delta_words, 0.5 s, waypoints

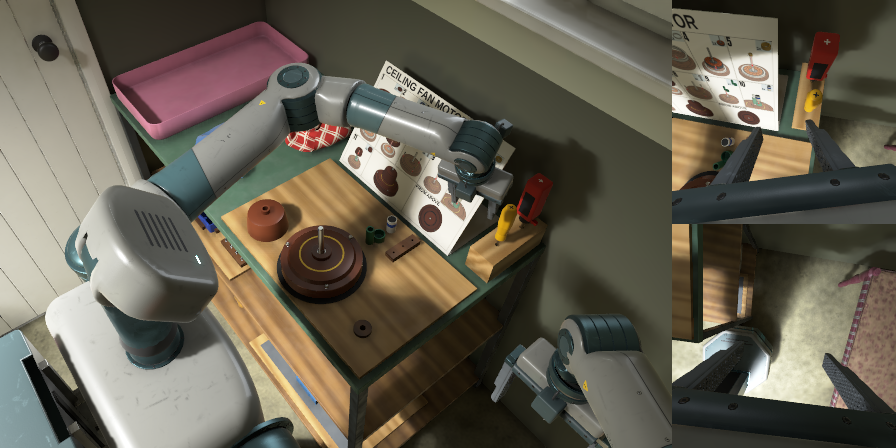R 298 831 301, 0 100 0, 62 0 -79, 128. L 287 855 774, 22 91 34, 83 1 -56, 70. Base. Camera 1075, 0 76 64, 100 0 0

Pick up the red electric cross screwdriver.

L right 111 away 34 tipaway 8 cw 17 tipright 7 B500500500
